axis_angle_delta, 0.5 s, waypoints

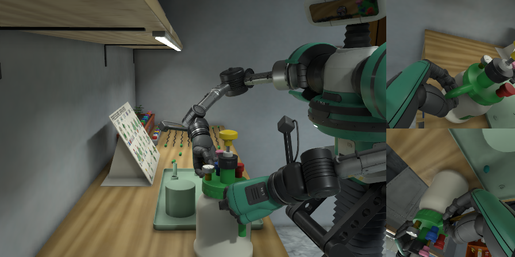R 424 13 189, -14 99 1, 0 1 -100, 4, tips 15 37 123, 24 55 125, 5 57 125, -10 43 55, -22 42 50. L 403 200 178, -16 -80 -57, -98 8 17, 11, tips 13 -32 124, 24 -58 125, 7 -58 124, -10 -43 56, -22 -42 51. Base. Camera 622 860 474, -17 -96 -20, -98 17 1

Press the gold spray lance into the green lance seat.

right position: 2.5 0.7 0.1; rotation: 0.05 -0.01 1.00 10.8; gripper: 0.0; thumb: 0.4 2.6 -1.1; index: -0.3 -1.4 -0.6; middle: 0.1 -1.3 -0.7; ring: 0.0 -0.1 0.0; little: 0.1 0.0 0.0
left position: -1.1 -0.2 0.0; rotation: 0.00 0.03 1.00 10.5; gripper: 0.0; thumb: 0.5 -3.0 -1.3; index: -0.3 1.5 -0.6; middle: -0.2 1.2 -0.6; ring: 0.0 0.0 0.0; little: 0.1 0.0 0.1
base: 0.0 0.0 0.0
